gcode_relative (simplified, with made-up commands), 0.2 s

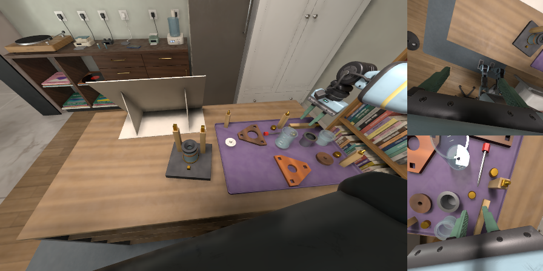R 504 -579 91, 5 16 -98, 96 26 10, 33. L 329 300 383, 0 0 -100, 0 -100 0, 110. Base. Camera 197 -20 504, 63 -17 -76, -26 -97 0

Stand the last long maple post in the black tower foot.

T1 G91 G1 X4.8 Y-23.6 Z-10.0 A-1.9 B1.7 C-7.5 S32.7
